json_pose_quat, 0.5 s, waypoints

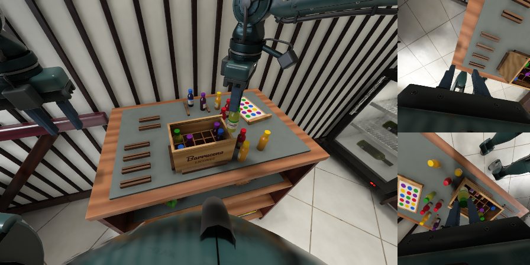R 453 -61 236, 0 0 -100, -93 38 0, 18. L 336 335 233, 0 0 -100, 42 -91 0, 40. Base. Head 5 45. Camera 110 7 466, 70 6 -71, 9 -100 0
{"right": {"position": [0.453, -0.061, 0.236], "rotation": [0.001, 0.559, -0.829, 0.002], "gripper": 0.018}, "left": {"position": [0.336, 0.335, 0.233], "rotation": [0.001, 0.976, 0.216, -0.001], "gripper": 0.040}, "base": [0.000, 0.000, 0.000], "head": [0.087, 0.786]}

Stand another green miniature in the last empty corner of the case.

{"right": {"position": [0.449, -0.045, 0.226], "rotation": [0.000, 0.538, -0.843, 0.000], "gripper": 0.000}, "head": [0.085, 0.786]}
